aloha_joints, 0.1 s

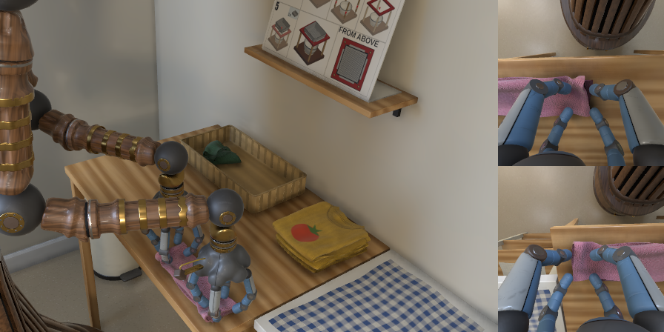R joints 6 -12 13 103 3 -91 -68, 417 -378 29, -1 0 -100, 65 76 0, 56, tips 0 -37 179, 36 0 179, 0 38 179, -38 0 179. L joints -42 5 -9 86 1 -91 11, 397 -138 29, 0 0 -100, -76 65 1, 54, tips 0 36 179, 38 0 179, 0 -38 179, -39 0 179. Torso joints 594. Base. Camera -43 -1222 998, 45 73 -52, 87 -50 5
[-0.736, 0.087, -0.154, 1.494, 0.014, -1.584, 0.186, 0.27, 0.000, 0.036, 0.179, 0.038, 0.000, 0.179, 0.000, -0.038, 0.179, -0.039, 0.000, 0.179, 0.106, -0.212, 0.224, 1.798, 0.048, -1.595, -1.189, 0.28, 0.000, -0.037, 0.179, 0.036, 0.000, 0.179, 0.000, 0.038, 0.179, -0.038, 0.000, 0.179, 0.594, 0.000, 0.000, 0.000]

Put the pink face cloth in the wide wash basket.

[-0.736, 0.088, -0.155, 1.475, 0.014, -1.563, 0.187, 0.22, 0.000, 0.030, 0.179, 0.033, 0.000, 0.179, 0.000, -0.032, 0.179, -0.035, 0.000, 0.179, 0.105, -0.214, 0.222, 1.781, 0.048, -1.573, -1.188, 0.24, 0.000, -0.032, 0.179, 0.031, 0.000, 0.179, 0.000, 0.033, 0.179, -0.033, 0.000, 0.179, 0.594, 0.000, 0.000, 0.000]
